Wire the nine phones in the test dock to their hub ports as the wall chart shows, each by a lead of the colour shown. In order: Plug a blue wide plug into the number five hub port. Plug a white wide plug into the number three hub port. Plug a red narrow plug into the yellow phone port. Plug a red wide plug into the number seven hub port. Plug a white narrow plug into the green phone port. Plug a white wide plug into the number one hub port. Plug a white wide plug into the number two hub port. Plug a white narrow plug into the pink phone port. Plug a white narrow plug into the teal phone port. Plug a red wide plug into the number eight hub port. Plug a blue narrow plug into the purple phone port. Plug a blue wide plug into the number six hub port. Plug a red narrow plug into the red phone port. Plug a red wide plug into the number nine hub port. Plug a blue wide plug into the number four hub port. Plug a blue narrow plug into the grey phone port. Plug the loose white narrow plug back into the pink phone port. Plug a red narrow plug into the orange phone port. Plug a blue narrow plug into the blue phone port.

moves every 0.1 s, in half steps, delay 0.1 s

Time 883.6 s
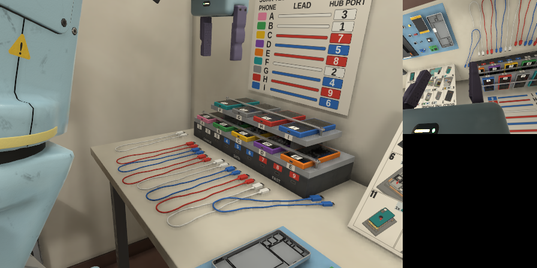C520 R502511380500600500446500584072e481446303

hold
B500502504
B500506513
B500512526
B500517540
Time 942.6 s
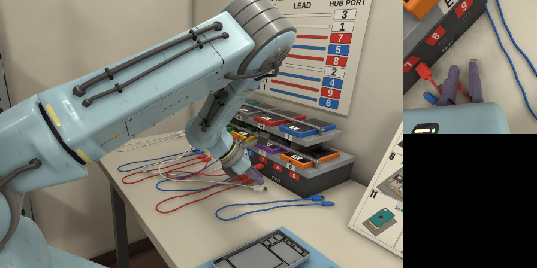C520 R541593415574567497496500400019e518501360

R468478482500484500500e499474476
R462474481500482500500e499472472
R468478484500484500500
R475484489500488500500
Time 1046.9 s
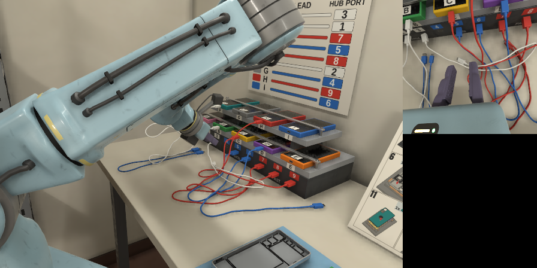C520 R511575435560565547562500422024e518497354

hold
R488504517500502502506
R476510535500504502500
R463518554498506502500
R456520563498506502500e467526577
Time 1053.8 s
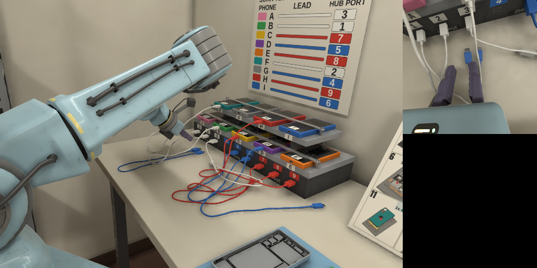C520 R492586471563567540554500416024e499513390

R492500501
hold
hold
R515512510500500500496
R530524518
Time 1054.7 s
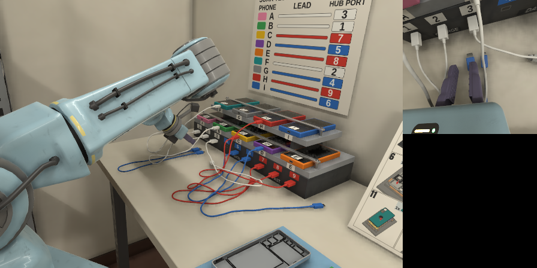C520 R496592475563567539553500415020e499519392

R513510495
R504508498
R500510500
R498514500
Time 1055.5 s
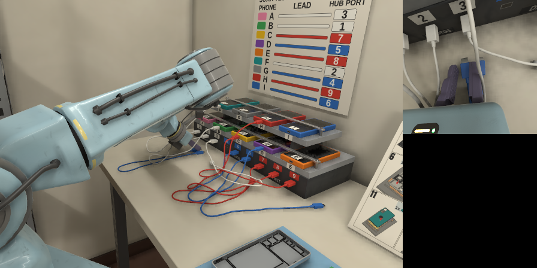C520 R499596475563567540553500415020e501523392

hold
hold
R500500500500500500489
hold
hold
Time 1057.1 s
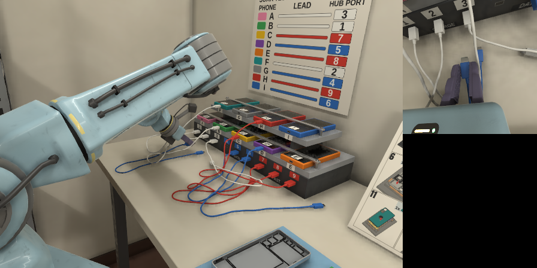C520 R493589471563567540554500416015e499515390

R556468456e540470448
R579500465
R584528486
R574540507500498500500e536546482
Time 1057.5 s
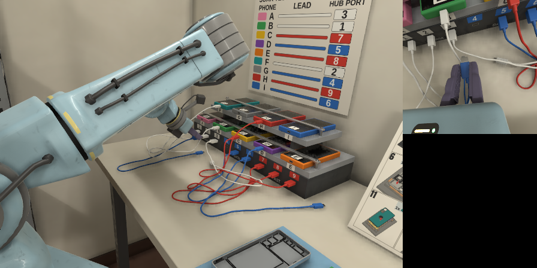C520 R503582462563567539553500415015e507508380

R558538517
R546526518
R534518518
R526512515
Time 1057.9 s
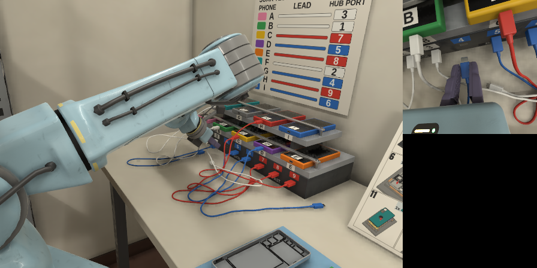C520 R516589464562567540554500416015e512517378

R513508510
R504502502
hold
hold
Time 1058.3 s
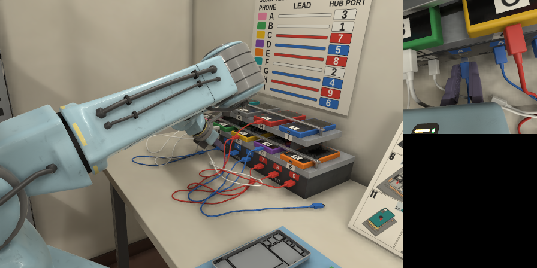C520 R519591466562567540554500416015e513519378

R502498502
hold
R505500505
R507500505
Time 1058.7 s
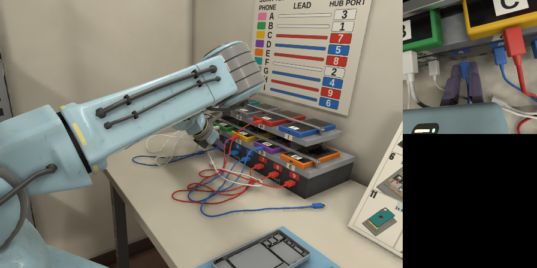C520 R520591467562567540554500416015e513519378

R509500505
R509500505
R511500507
R513500508
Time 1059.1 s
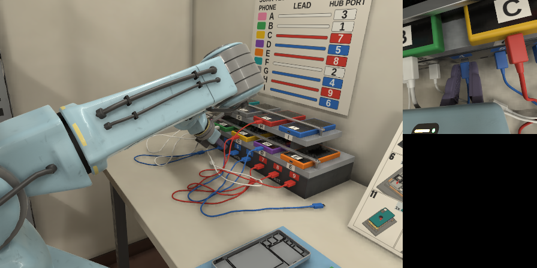C520 R521591468562567540554500416015e513520378

R515500510
R519502510
R519502510e504514500
R500500500500500500500
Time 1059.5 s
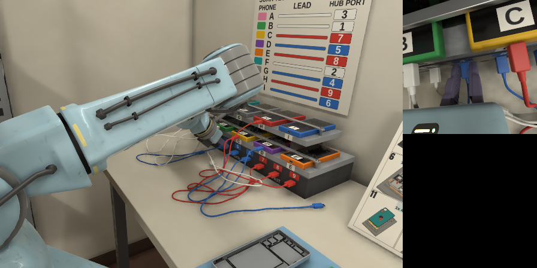C520 R522591468562568540554500416015e513520379

hold
hold
hold
hold
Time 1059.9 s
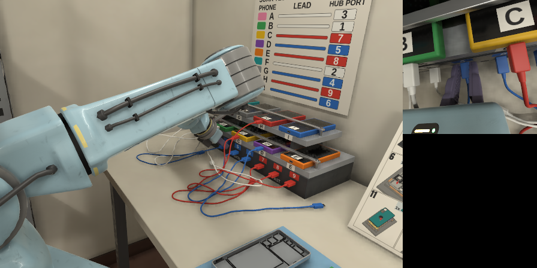C520 R522591468562568540555500416015e513521378

hold
R502500500500500498514
R502500500500500498510
hold
hold
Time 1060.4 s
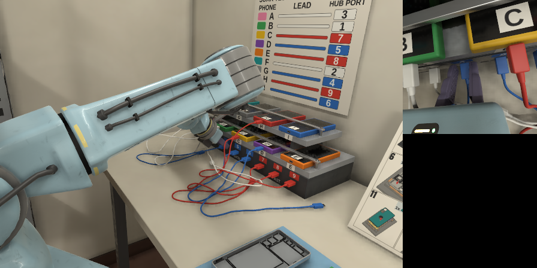C520 R523591468562567540555499416025e513521378

R496498498
R489488493
R482474486
R472462481
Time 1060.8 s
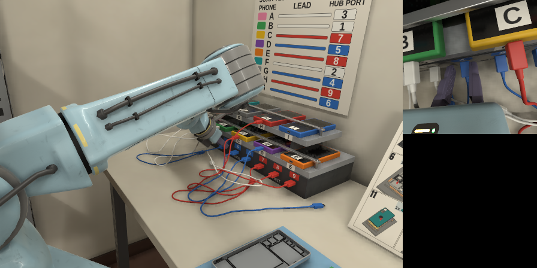C520 R521590468562567540555499416025e513519378

R465456476
R455444474
R445438475
R430450480e469446502
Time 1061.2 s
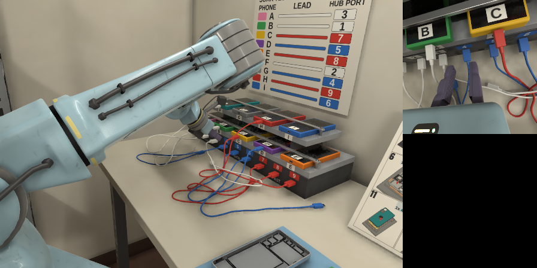C520 R514580463562567540555499416025e511509376

R421476489e466468518
R427516503e468498534
R440542513e470522545
R458544513e477528538
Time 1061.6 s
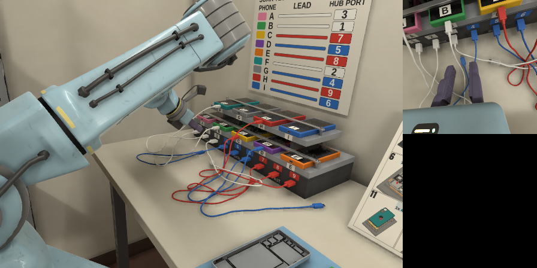C520 R499575460562567540555499416025e504501379

R475530509
R487516505
R496506502
hold
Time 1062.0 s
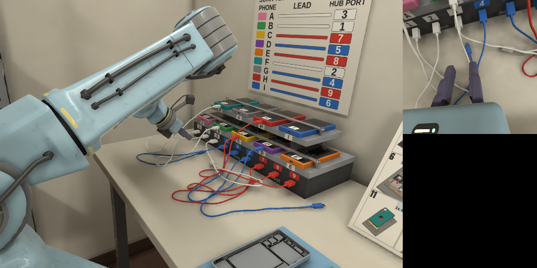C520 R492582463562567540554499416025e500506385

hold
R499506522500490500493
R499514542500480500500
R507522545500480500500e515542506
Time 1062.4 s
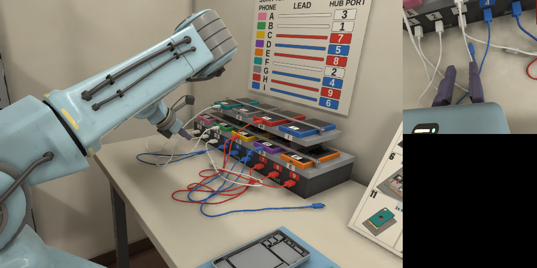C520 R492583466560567543558499419020e501507385

R514526536502486500500e515544506
R519532526e511540507
R522534521500498500500e507534507
R524532517e507534505
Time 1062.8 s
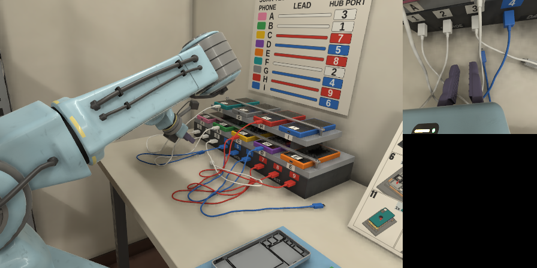C520 R495589473557567548565500424018e503515387

R527528511
R525518495
R524504481
R523498475
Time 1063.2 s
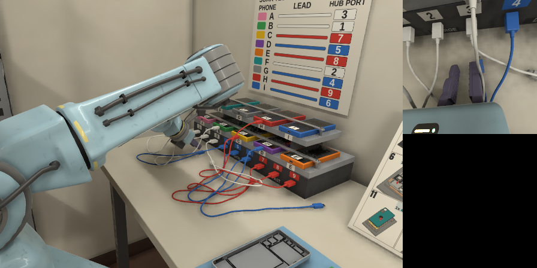C520 R500594474556567548565499424018e505521387

R521500476
R512504485
R505506495
R500510500
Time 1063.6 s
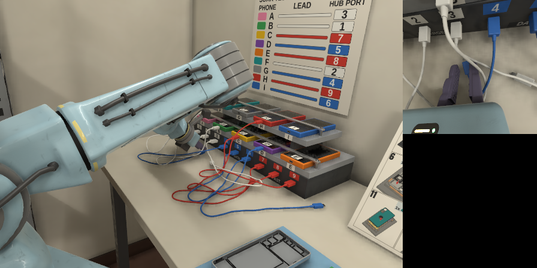C520 R504594470556567548565500424018e509519383

R500514500
R500512500
R500510500
hold
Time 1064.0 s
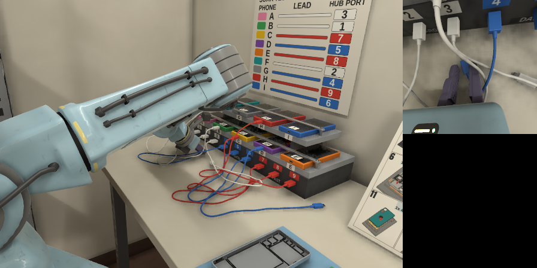C520 R504597470556567548565499424018e509521383

hold
R500500500500500500489
hold
hold
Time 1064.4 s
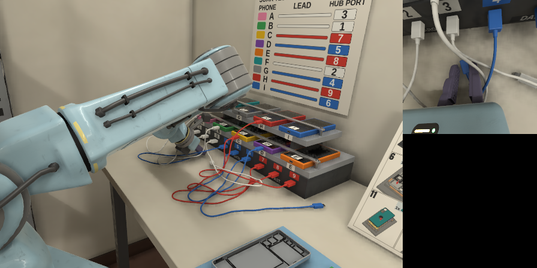C520 R504597470557567548565500424015e509521384

hold
hold
hold
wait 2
R489486493e503492494
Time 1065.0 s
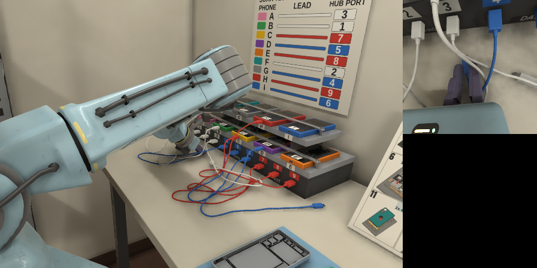C520 R504597470557567548565500424011e509521384

R478470485
R469452474
R468442466
R486424466500504500500e495432473
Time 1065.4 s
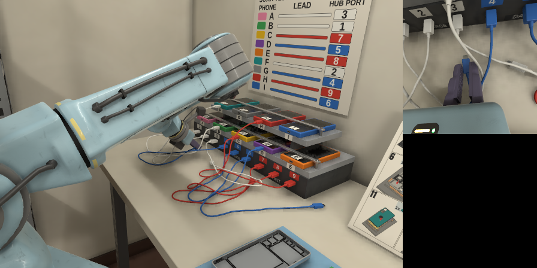C520 R499590465556567548565500424011e508516382

R507410473500508502500e498430464
R528404481500508500500e499430458
R542406489500508500500e499438458
R558424505500510500500e504466470
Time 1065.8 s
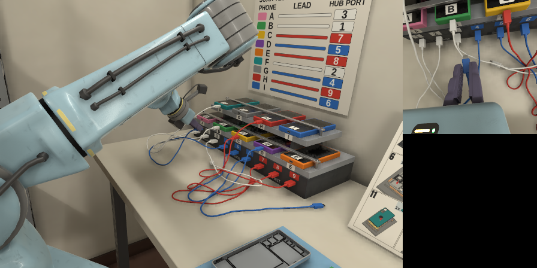C520 R501571460559567546562500421011e507501375

R572450521500510500500
R581476534500508500500
R580492538500506500500
R566502536500506498500e510536513
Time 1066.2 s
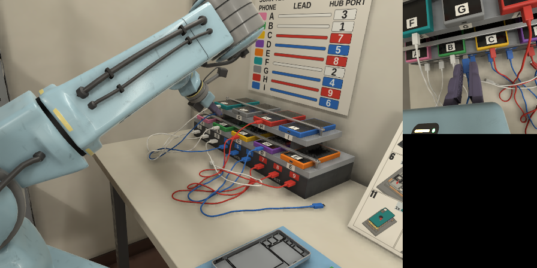C520 R517561465561568541556500417011e509498371

R551508528
R538510523
R528508517500500500500
R515506510
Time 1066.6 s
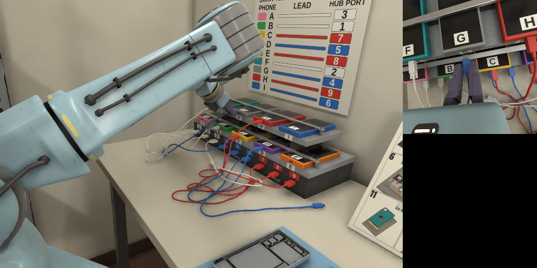C520 R527563471562567540554500416011e510504374

hold
R500500500
hold
hold
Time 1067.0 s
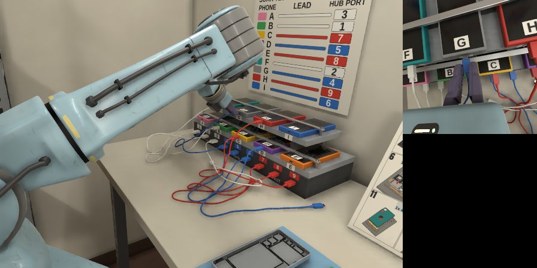C520 R528563471562567540554500416011e511506374

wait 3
R502500502
hold
R505500505
R509500507
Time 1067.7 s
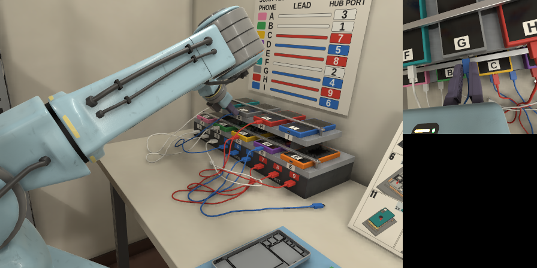C520 R528563472562568540554500416011e510506374

R513502508
R515502508
R517502510
R517502510
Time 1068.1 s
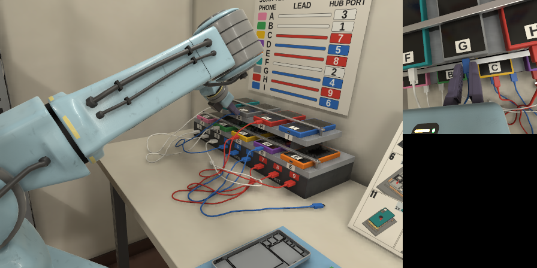C520 R530563473562568540554500416011e510507375

R521502511
R502502500
hold
hold
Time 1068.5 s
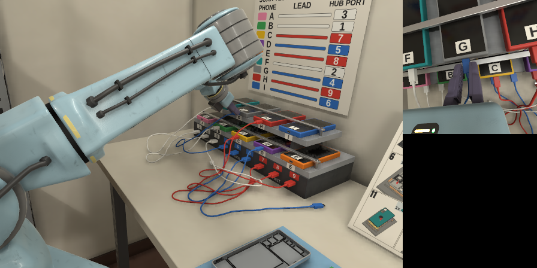C520 R530563473562568540554500416011e510506375

hold
hold
hold
R504500500500500500515
R504500500500500500513
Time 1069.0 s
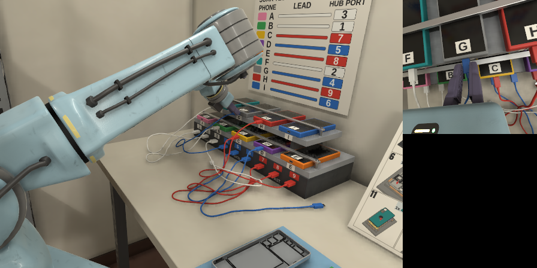C520 R530563473562567540554500416011e510506375

hold
hold
R493492495
R482478486
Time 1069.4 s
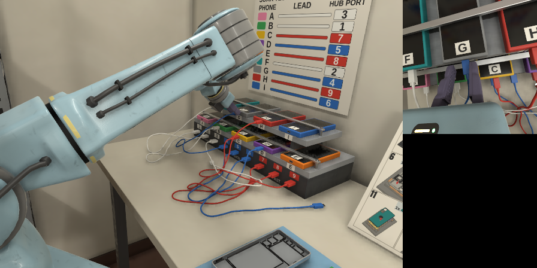C520 R530563473562567540554500416025e510506375

R473472477500496500487
R471484470500488500500
R474502467500478500500e526488455
R478518467498468500500e538506448
